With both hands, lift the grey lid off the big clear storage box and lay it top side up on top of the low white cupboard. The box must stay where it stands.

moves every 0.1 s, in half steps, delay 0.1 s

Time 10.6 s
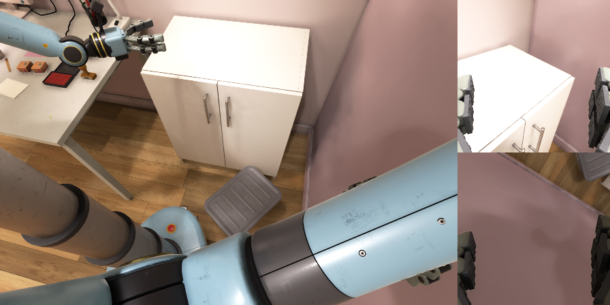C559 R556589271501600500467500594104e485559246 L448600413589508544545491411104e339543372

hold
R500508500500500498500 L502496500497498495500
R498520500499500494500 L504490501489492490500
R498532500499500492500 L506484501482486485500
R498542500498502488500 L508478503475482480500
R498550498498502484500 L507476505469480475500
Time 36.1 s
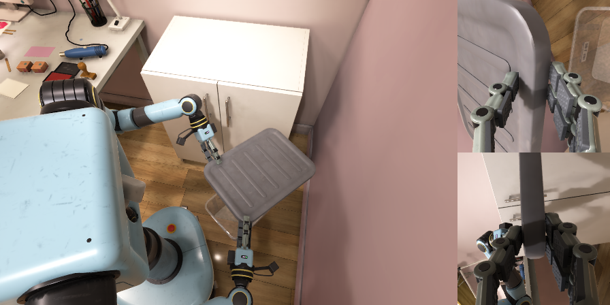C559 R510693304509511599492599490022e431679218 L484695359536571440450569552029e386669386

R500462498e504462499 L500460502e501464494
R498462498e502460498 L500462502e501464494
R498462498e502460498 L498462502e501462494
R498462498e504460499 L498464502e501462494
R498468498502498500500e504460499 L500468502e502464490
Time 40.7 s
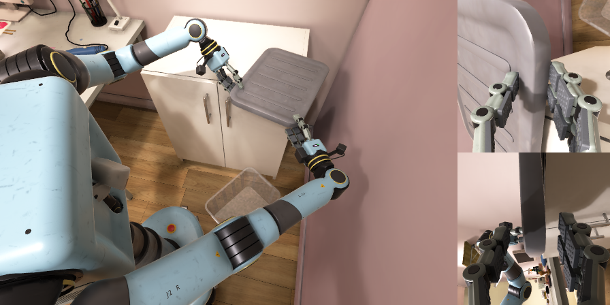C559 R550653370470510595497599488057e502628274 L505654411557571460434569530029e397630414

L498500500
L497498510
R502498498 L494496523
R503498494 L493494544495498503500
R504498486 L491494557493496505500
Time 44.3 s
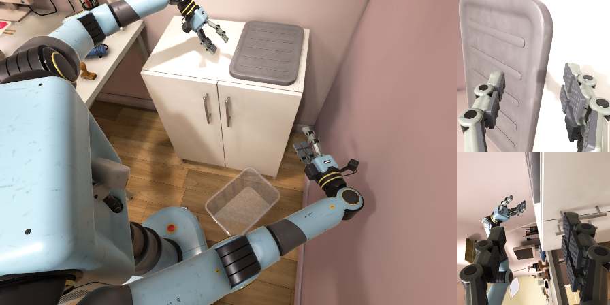C559 R555652356470510595496599488057e501635266 L488643459565572475428569509058e387603426

L500498500
hold
hold
hold
hold
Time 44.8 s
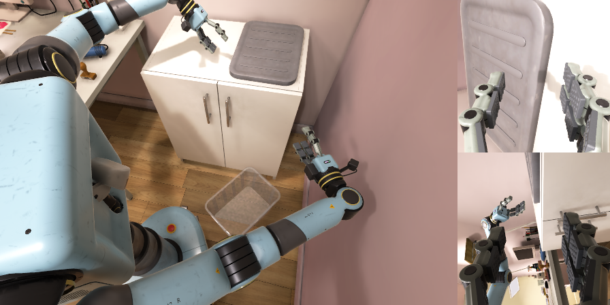C559 R555652356470510595496599488057e501635266 L488643459565572475428569509058e387603426

hold
hold
hold
hold
hold
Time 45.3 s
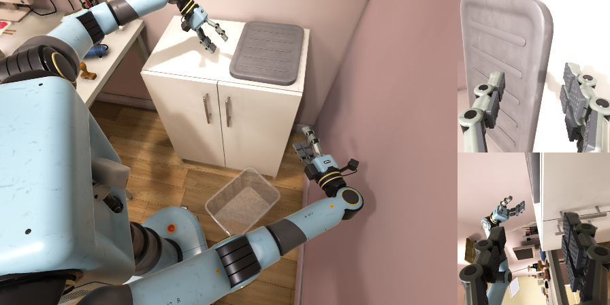C559 R555652356470510595496599488057e501635266 L488643459565572475428569509058e387604426

done
